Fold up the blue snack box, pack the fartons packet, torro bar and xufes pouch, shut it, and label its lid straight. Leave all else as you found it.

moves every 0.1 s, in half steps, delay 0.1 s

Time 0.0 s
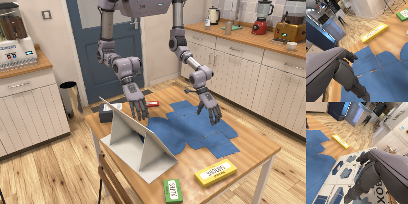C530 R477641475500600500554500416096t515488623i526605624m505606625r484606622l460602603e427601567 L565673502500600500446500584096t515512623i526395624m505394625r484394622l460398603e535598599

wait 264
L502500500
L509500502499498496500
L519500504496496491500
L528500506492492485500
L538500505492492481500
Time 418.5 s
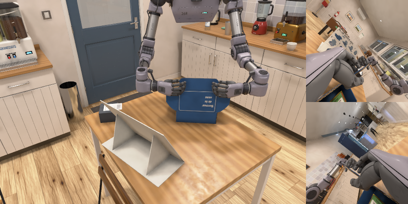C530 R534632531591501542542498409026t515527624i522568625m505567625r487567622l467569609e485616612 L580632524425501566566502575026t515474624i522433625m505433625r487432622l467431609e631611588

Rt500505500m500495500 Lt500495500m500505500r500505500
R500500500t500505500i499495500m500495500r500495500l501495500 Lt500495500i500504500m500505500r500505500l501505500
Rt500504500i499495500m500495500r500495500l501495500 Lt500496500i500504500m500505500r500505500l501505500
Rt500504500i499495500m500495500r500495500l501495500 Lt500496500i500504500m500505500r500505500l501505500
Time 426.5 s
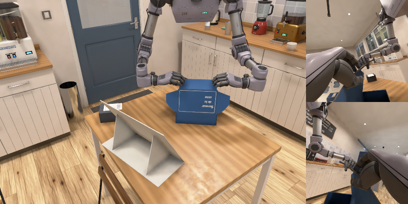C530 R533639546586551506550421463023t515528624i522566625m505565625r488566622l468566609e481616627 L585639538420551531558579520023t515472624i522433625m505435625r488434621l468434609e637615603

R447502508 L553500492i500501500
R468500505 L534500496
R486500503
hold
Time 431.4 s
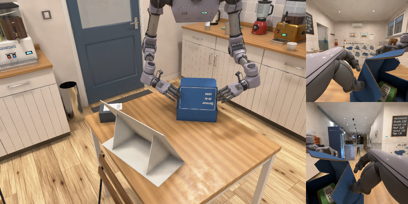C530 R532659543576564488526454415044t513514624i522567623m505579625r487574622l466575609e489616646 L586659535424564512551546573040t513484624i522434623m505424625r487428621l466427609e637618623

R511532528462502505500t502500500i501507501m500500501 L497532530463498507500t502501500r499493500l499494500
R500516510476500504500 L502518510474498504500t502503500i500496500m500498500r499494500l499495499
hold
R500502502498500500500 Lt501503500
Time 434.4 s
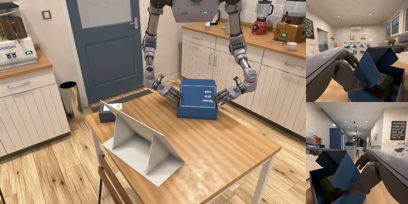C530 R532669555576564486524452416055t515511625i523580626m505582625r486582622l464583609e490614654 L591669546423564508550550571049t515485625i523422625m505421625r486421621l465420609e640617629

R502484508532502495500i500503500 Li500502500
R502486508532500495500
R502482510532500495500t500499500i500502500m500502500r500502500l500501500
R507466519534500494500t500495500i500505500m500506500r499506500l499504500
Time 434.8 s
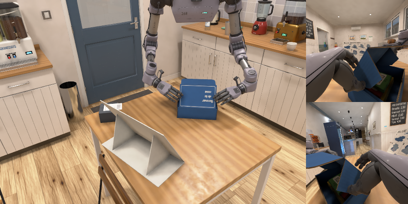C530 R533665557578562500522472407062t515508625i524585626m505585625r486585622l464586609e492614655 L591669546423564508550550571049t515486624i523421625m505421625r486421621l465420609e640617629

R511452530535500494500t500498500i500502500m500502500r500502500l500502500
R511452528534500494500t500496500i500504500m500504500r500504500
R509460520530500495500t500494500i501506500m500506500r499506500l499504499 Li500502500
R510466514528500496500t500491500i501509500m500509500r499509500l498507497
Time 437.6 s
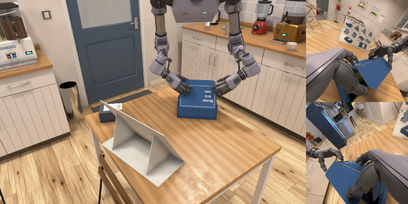C530 R548651562583547530522522405086t516497625i525598626m505599625r484600622l462596606e513616652 L590650556431552551552487584077t515499624i525408626m505407625r485407622l463408608e639617633

L437508504506500499500l499495498
Rt500499499 L454514505502500500500
Rt500500499 L482508502502500500500
Rt500501500i500499500 L500504500
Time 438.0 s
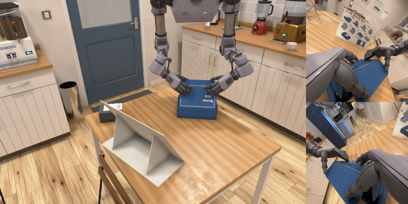C530 R547651562583547530522522405088t515496625i525599625m505600625r484600622l462596606e513616652 L579650557431547555552479583092t515507624i525400625m505400626r484400622l461403606e624619632

hold
Rt500500501
Rt500499500i500501500
R500502502498500500500t500501500i500499500m500497500r500497500l500500501 L500502502498500500500t500498500i500502500m500501500r500502500l500501501
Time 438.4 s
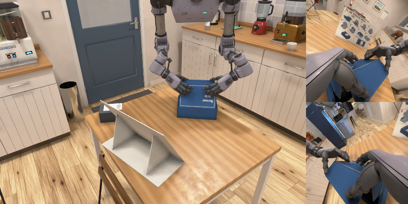C530 R548651562583547530522522405088t515496625i525598626m505600625r484600622l462596606e513616652 L579651557431547555552479583093t515507624i525400626m505399626r484399622l461402606e624619632

R500508510486500503500t500506501i500496501m500496500 L502508510486500501500t500499500i500501500m500500499r500503500l500502501
R500514518472500504500r501494500 L506514517472500504500t500492502i500504501m500502500r501506500l501503502
R500516518470500505500l500501500 L506516517470500505500t500499500i500501500m500501500r500501500l500499500
R499512513478500503500t499503500m500499500l501497501 L504512509479500505500t500497500i500504500m500504501r500503500
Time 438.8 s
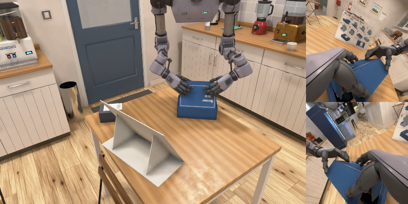C530 R547652564582551525522513403081t516499626i525595626m505596625r485597622l462596606e513615655 L579652558431551551552488584089t515505625i525401626m505400625r485402622l462404606e625619635

R499510504480502503500r500499500 L503508503482500504500m500505500
R499510506482502502500r500499500l499503499 L503508505482500502500t500497499i500503500r500505500
R500512508479500505500t499502500i500499500m500499500r500499500l500498501 L502510508478500503500i500504500m500504500r500505500
R499512506477500506500t499501500 L502512508474500504500t500497500m500505500r500505500
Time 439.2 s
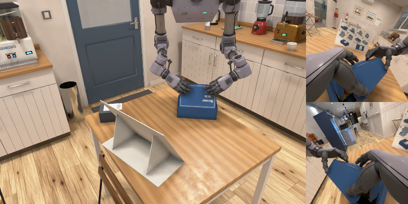C530 R547655565581556516521498402077t516502626i525594626m505595625r485595622l462594607e512613660 L580654560429556543553502585081t515502625i525405626m505405625r485405622l462404606e627618639

R497512507472500504500t499501500m500499500l499503499 L503514505475500506500t500496500i500503500m500505500r500501500
R497514507472500504500t499503500i500498500m500498500r500499500l501497501 L503514505474500504500t500495500i500503500m500505500
R499516504476500504500t499504500i500498500r500499500 L503516503476500504500i500504500m500504500
R500518500478500503500t499505500i500497500m500498500r500498500l499502499 L502518501479500505500t499496500
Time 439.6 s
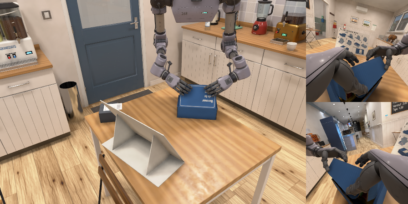C530 R547657566579561506522481404074t517504626i525593626m505594625r485594622l462596606e511612664 L581657560428561532553519583072t516497625i524409626m505410625r485408621l462404606e630617643

R500520500480500503500t499506500i500497500m500497500l501497501 L501520498481500505500i500501500m500501500r500501500l500501500
R498520499482500502500t499507500i500496500m500497500r500498500 L501520498482500502500t499493500i500501500m500502500
R498514499488500503500t499508499i500495500m500496500r500498500l501494503 Lt499493500i500502500m500503500l500501501
Rt499508499i500495500m500496500r500498500l501496502 L500506500496500501500t499493500i500503500m500504500r500501500l500502501
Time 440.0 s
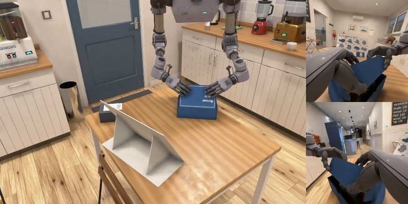C530 R547661566578563497522468408065t517510626i524589626m505591625r485592622l463591608e508612664 L581661560426563523552532579066t516493625i524412626m505412625r485409621l462407608e632617644

Rt499509499i500494500m500495500r500498500 Lt500495500i500504500m500506500r500502500
Rt499512498i499491499m500492499r500497500l500499500 Lt500495500i500504500m500505500l500499500
Rt499513498i499489499m500491499 Li500504500l499500500
Rt499515497i499488498m500489499r500497500l499500500 Lt500496500i500504500m500505500r500501500l500501500
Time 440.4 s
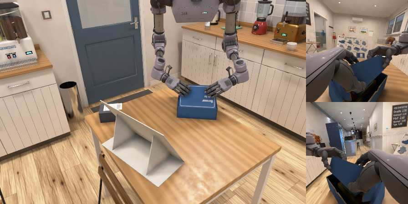C530 R546662566577564496522467408056t517515625i524585626m505588625r485590622l464587610e508612664 L581662560426563522552534578058t515487625i524415626m505414626r485410621l463408608e632617644

Ri499489499m500489500r500497500l500499500 Lt500496499m500505499r500501500l500501500
Rt499507498r500498500 Lt500498500l500499500
Rt499502500i500495500 Lt500508500i500496500m500498500r500503500l501505501
Rt499499500i500497500m500494499r500499500 Lt499510500m500496500r500502500l501505501
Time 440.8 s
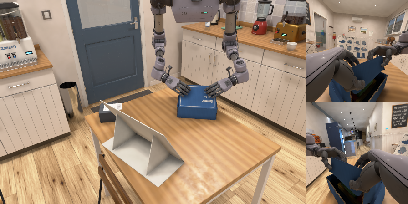C530 R547662565577564496522466408044t517521624i523578625m505582626r486586622l464586610e508612664 L581662560426563522552534578050t516483624i524419626m505417625r485411621l463409608e632617644

Rt499498500i500499500 Lm500495500
Ri501500500 Lt500504500m500498500
Rt498499500
Rt497499500i500501500m500496499 Lm500501500
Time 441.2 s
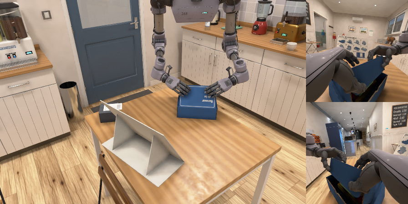C530 R547662565577563496522467408047t517517624i523578625m505581625r486586622l464586609e508612664 L581662560426563522552534579064t515492624i524415626m505413625r486413621l464414609e632617644

Rt497499500
Rt498499500m500497500
Rt498499500
hold
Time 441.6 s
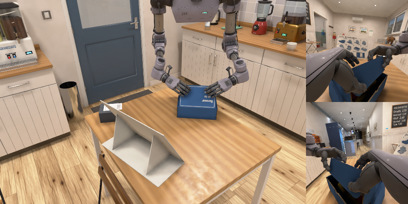C530 R547662566577564496522467408049t517516624i523579625m505581625r486585622l464586609e508612664 L581662560426563522552534579064t515493624i524414626m505413625r486413621l464414609e632617644

hold
R500504500498500500500 L500502500498500500500i500499500
R501516504490500500500t499500500m500499500 L501514504490498502500t500499500i500500499r500501500
R499528506482500502500t500501500m500501500 L502526508482498502500
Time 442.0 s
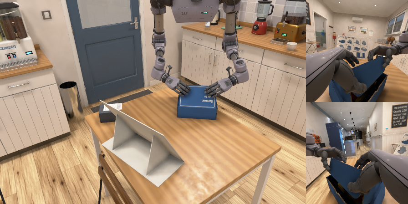C530 R547662566577564495522466409050t518514624i523579625m505581626r486585622l464586609e508612664 L581662560426563522552534578064t515493624i524414626m505414625r486413621l464414609e632617644

R501534512479500505500t500501500i500501500r500501500l500501500 L501534514480500503500
R501532512481500505500t499500500m500502500 L501530514482500504500
R500522510t498499500i500502500r500502500l500499501 L502518508488500503500i500500501
Rt498498500i500503500m500502500r500503500l500501500 L501506504
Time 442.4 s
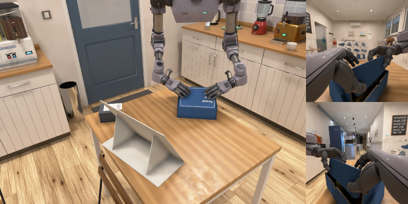C530 R547667568576564487523455414053t519513624i523579625m505583626r486586622l464587609e506611665 L581668562424564513551545574063t515493624i524415625m505414625r486414621l464414609e633616645

R500502498t497495500i501506500m500504500r500505500l499504499
Rt496494500r500505500
Rt495495500r500502500l500502499 Lt499499500
Rt495497500m500500499r500499500l500499500
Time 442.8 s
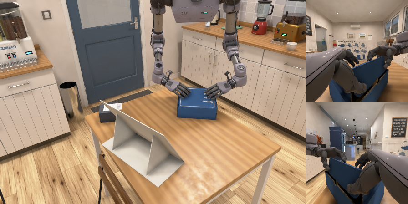C530 R547669568576564486523454414062t518509625i524585625m505587626r485591622l463590609e505611665 L581668562424564512551546573064t516493624i524414626m505414625r486414621l464414609e633616645

R500500500t496498499 Li500499500
R500504502506500499500m500499500r500498500l500499501 L500504502506500499500
R501508506512500497500t498496499i500504500m500503500r500501500l500501500 L501508506512500497500t499501500i500497500m500498500r500498500l500500501
R502508510t498493500i501507500m500506500r500504500l499504499 L502510510t498506500i501494500m500494500r499494500l499495499
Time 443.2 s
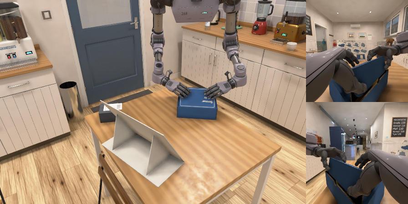C530 R547669568576564487523455414066t514505624i524586625m505587625r485590622l463589609e505611665 L581669563424564513551545573064t516493624i524414626m505414625r486413621l464414609e633616645

R501510514502500500500t499494500m500506500r500505500 L505512511502500500500t498506500r499494501l499495499
R499510515498500500500t501498500i500503500m500503500r500504500 L505512513t500505500r500494501l499496499
R499512515496498501500t502501500i500501500m500502500r500502500l500501500 L505512513498500500500l499497499
R499514515494498501500t502499500i500504500m500504500r500504500l499503499 L506514515496500501500t501504500i500496500m500496500r500495500l499495498
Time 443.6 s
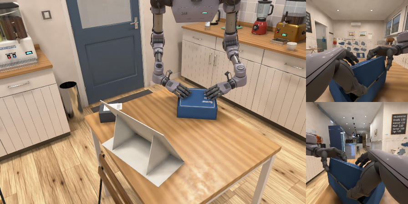C530 R547670570576564488523457412079t513498624i525592625m505593625r485597621l462594607e505611666 L582670564425564514551543574076t514499625i525408626m505408625r485405622l462408608e634616646

R500516516492500502500 L506516515494500501500m500496500
R500516516492500502500 L506518517492500502500
R500518516492500502500i500501500m500499500r500499501l500498501 L504518516490500502500t500502500i500498500m500498500l500499499
R502524516486500501500t501499500i500501500m500501500r500499501l500499501 L504524516486500503500
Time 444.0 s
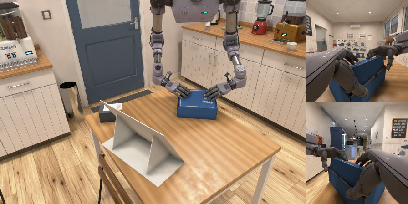C530 R547673573575564485524452415083t514498624i525596625m505597625r484602621l461599605e504611666 L583673566424564511550547572083t515503625i525405626m505404625r484399622l461402605e635615647

R502530518482500502500i500501500 L504530518482500504500m500499500r500502500l500501500
R501530514482500504500r500498501l500498501 L504530516482500502500r500503500
R502526510486500503500r500498500 L502526510486500501500
R502524508488500501500l500498501 L501522506490500502500r500502500
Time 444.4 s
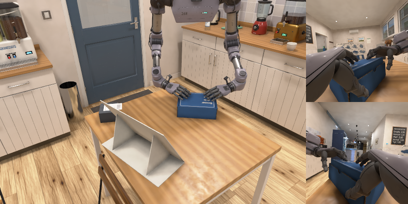C530 R547678575574563478525443421085t515497624i525597625m505597625r484601622l461598605e502611665 L584678569423563503549557566086t515504625i525403626m505403625r485401622l462404606e636615646

R499522506490500500500 L501520506490500502500
R499514504l501497501 L501514506
hold
hold
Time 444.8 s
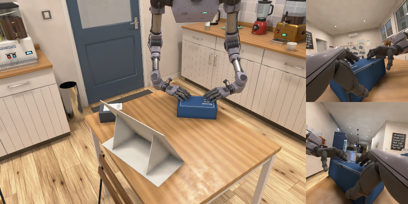C530 R547682576574562473525438426085t515497624i525597625m505598625r484600622l461598605e501612663 L584682570422562499549562561086t515504625i525403626m505403625r485402622l462404606e636616644

Rr500499500l501496502
Rr500498500
Rl501495502
Rl501496502
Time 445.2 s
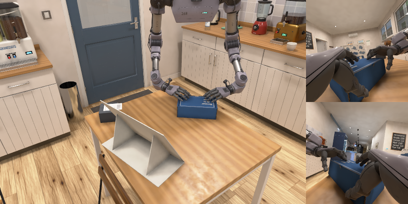C530 R547682576574562473526438426085t515497624i525597625m505598625r485598622l461597606e501612663 L584682570422562499549562561086t515504625i525403626m505403625r485402622l462404606e636616644

R500502502l501497501 L498504500
R498504500l501496502 L496504499
R489504488l501497501 L487504489
R476504477 L476502477
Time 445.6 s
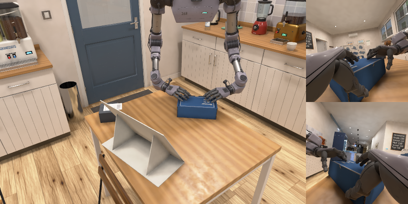C530 R547682576574562473526438426085t515497624i525597625m505598625r485598622l462595607e501612662 L583682569422562499549562561086t515504625i525403626m505403625r485402622l462404606e636616643

R468504469l500499500 L467502467
R465504465 L465502463
R467506465 L467502465
R470506468 L470502468
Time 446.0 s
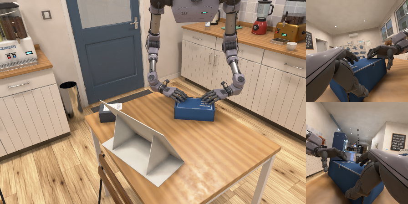C530 R541682570573562473526437427085t515497624i525597625m505598625r485598622l462594607e496614658 L578682563422562498548563561086t515504625i525403626m505403625r485402622l462404606e631618639

R478504478l500501500 L478502478
R490498492l500501500 L490496492
R497466507l500502499 L501464506
R497428513l500502499 L505426511
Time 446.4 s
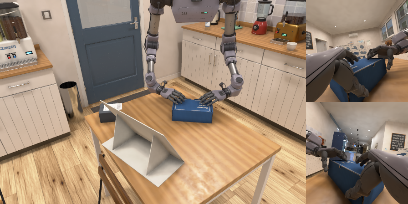C530 R538681566573562473526438426085t515497624i525597625m505598625r485598622l462595607e493614655 L575681560422562499549562561086t515504625i525403626m505403625r485402622l462405607e627619636

R493406516 L508406515l500498499
R495408514 L509408512
R497440507l500499500 L506440507
R500476502l500499500
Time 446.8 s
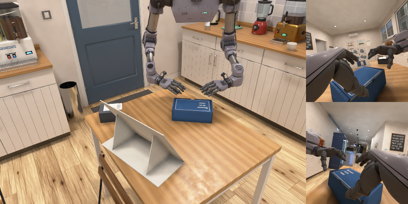C530 R537664569573563474526438426085t515497624i525597625m505598625r485598622l462596606e490609666 L576664563422563499549562562086t515504625i525403626m505403625r485402622l462407607e630616647

Rl500499501
Rl500501500
L500494500t500499500m500502500r500502500l501503501
L500470500t500495500i500504500m500505500r500505500l501506502
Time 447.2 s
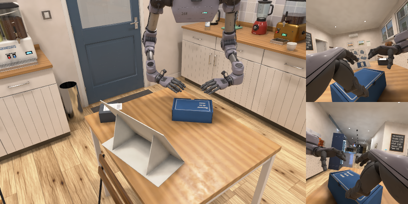C530 R537663569574562473525438426085t515497624i525597625m505598625r485598622l462596606e490608668 L576662563422562499549562562086t515504625i525403626m505403625r485402622l462407607e631615649

L502450500t500492500i499507500m500509500r501508500l502508502
L502460500t500490500i499510500m500511500r501510500l502508500
Lt500489500i499510500m500511500r501511500l502508499
L498498500t500489500i499510500m500511500r501511500
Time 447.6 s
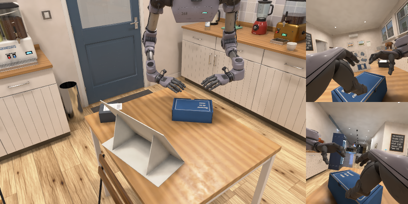C530 R537663569574562473525438426085t515497624i525597625m505598625r485598622l462596606e490608668 L576655562422563499549562562068t515495625i524412626m505413625r486412622l465419611e632614651

Lt500490500i499510500m500511500r501511500l501505499
Lt500490500i499510500m500511500r501511500l501504500
L500500500t500490500i499511500m500511500r501511500l501505500
Lt500490500i499506500m500505500r500505500l501505500
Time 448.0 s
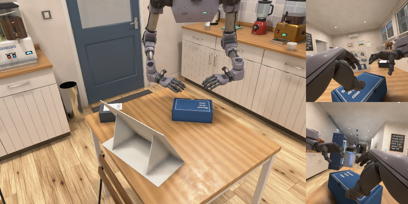C530 R537663569574562473525438426085t515497624i525597625m505598625r485598622l462596606e490608668 L576655563422562499549562562042t515483625i523424626m505427625r487426622l466426609e632614652

Lt500497500i499506500m500504500r500505500l501505500
Lt500496500i500504500m500502500 B500499499
Lt500497499i500504499 B500496493
Lt501490498i499506498m500503499 B500489482
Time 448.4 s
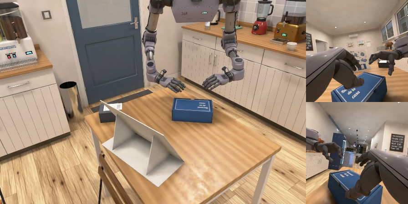C530 R537663569574562473525438426085t515497624i525597625m505598625r485598622l462596606e489608668 L576655563422562499549562562029t515476625i522432626m505432625r487432622l467431609e632614651

Lt500499500i500501500m500501500 B499481468
Lt500501500 B499473455
Lm500499501 B498467443
Li500499500m500499500 B497461434
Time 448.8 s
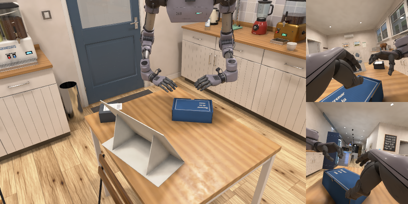C530 R522663573571562466517438423085t515497624i525597625m505598625r485598622l462596606e486608674 L560655562422562507555562556025t515473624i522433626m505433625r487432622l467431609e626614646

B496458427
B496455422
B496453419
B496454421
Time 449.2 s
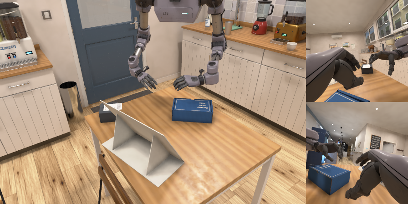C530 R492663586562562452501438421085t515497624i525597625m505598625r485598622l462596606e478608692 L527655567425562523565562543026t515474624i522433625m505433625r487432622l467431609e610614636

B496456424
B497460430
B498464438
B498470448
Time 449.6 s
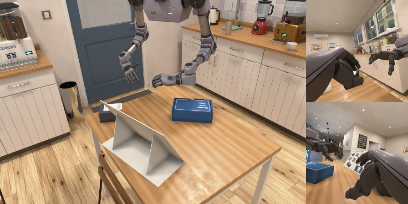C530 R465663605550562440484438423085t515497624i525597625m505598625r485598622l462596606e474608712 L496655579432562539573562529026t515474624i522433625m505432625r487432622l467431609e591614628

B498477460
B499485474
B500493487
hold
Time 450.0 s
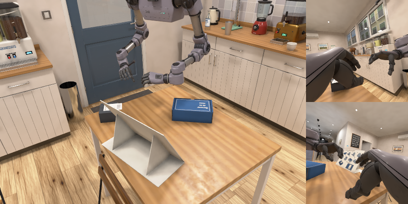C530 R454663616544562435476438425085t515497624i525597625m505598625r485598622l462596606e474608723 L482655588437562546576562521026t515474624i522433625m505432625r487432622l467431609e580614626

hold
hold
hold
L474520477489492505500
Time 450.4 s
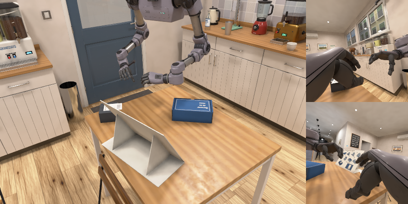C530 R454663616544562435476438425085t515497624i525597625m505598625r485598622l462596606e474608723 L482655587437562546576562521026t515474624i522433625m505432625r487432622l467431609e580614626

L450540454478486509500
L435548441472482511500
L437548443472482511500
L440550444472482511500
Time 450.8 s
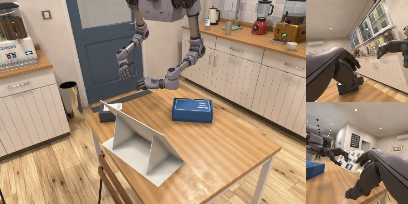C530 R454663616543562435476438425085t515497624i525597625m505598625r485598622l462596606e474608723 L471663578429564530570569518026t515474624i522433625m505432625r487432622l467431609e571617623

L439550442472482511500
L442546444471482509500
L447546443471482509500
L457548438474482510500
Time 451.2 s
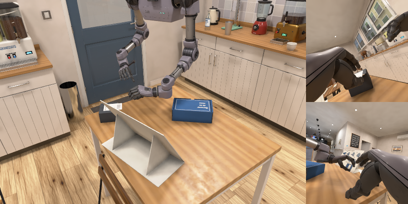C530 R454663616543562435476438425085t515497624i525597625m505598625r485598622l462596606e474608723 L459673565422562508562578512026t515474624i522433625m505432625r487432622l467431609e558620614

L464548436476484510500
L479530456484490504500
L494512483
L504504501498500499500
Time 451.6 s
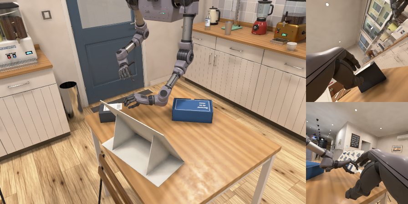C530 R454663616543562435476438425085t515497624i525597625m505598625r485598622l462596606e474608723 L452680554418557492557582506026t515474624i522433625m505432625r487432622l467431609e547619599

L502502501
hold
L496500499
L479500499
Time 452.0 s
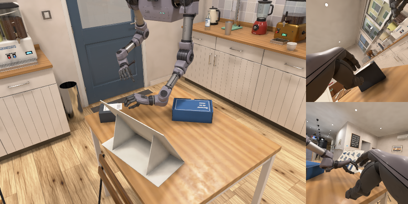C530 R454663616543562435476438425085t515497624i525597625m505598625r485598622l462596606e474608723 L453680554419557492557582505026t515474624i522433625m505432625r487432622l467431609e547619599

L458500497
L446498496
L448498496
L469500497
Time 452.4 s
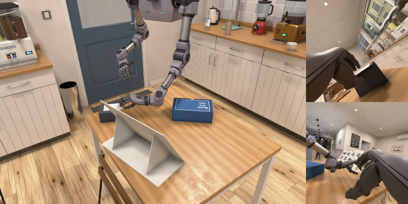C530 R454663616543562435476438425085t515497624i525597625m505598625r485598622l462596606e474608723 L444680553418557492557582505026t515474624i522433625m505432625r487432622l467431609e541618597

hold
hold
Lt500499500i500502500m500501500r500502500l500502500
Lt500496500i499505500m500505500r500505500l501505500
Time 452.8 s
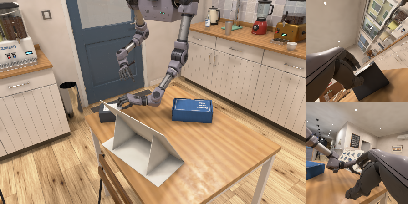C530 R454663616543562435476438425085t515497624i525597625m505598625r485598622l462596606e474608723 L441680553419557492557582505026t515474624i522433625m505432625r487432622l467431609e537617595

hold
Li499506500m500505500r500505500l501505500
Lt500497500i499506500m500505500r500505500l501505500
Lt500497500i499506500m500505500r500505500l501505500
